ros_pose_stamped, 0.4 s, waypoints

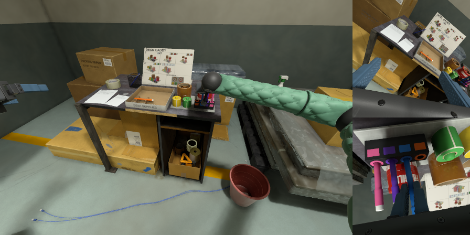R 876 -280 120, 78 -14 -61, 17 99 0, 11. L 603 385 288, 90 -21 -38, -8 -94 33, 110. Base. Camera 146 -12 486, 80 -12 -58, -14 -99 0
right_pose: {position: {x: 0.8761, y: -0.2803, z: 0.1205}, orientation: {x: 0.076, y: 0.895, z: -0.039, w: 0.438}}
right_gripper: {position: 0.0106}
left_pose: {position: {x: 0.6026, y: 0.3855, z: 0.2881}, orientation: {x: 0.828, y: 0.055, z: 0.534, w: 0.162}}
left_gripper: {position: 0.1100}
base: {forward: 0.0000, left: 0.0000, turn_left: 0.000}

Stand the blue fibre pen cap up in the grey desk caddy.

right_pose: {position: {x: 0.8758, y: -0.2802, z: 0.0832}, orientation: {x: 0.076, y: 0.895, z: -0.039, w: 0.439}}
right_gripper: {position: 0.0000}
left_pose: {position: {x: 0.6026, y: 0.3854, z: 0.2881}, orientation: {x: 0.828, y: 0.054, z: 0.534, w: 0.161}}
